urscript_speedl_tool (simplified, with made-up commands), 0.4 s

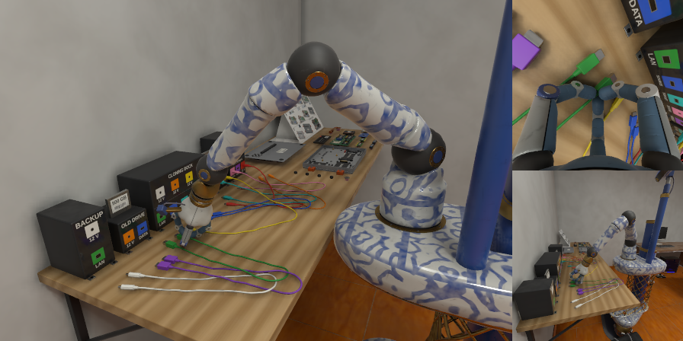R -213 484 817, -40 88 27, 12 -24 96, 6, tips 0 -11 132, 10 5 130, -9 6 132. Base. Camera 494, -1 34 94, 100 4 0

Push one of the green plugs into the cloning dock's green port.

speedl(in_tool([0.026, 0.014, -0.053, 0.00, 0.00, 0.00]), a=5)
rq_move(254)
set_thumb([0.000, 0.000, 0.000])
set_index([0.001, 0.001, 0.001])
set_middle([-0.004, 0.001, 0.004])
set_base([0.000, 0.000, 0.000])
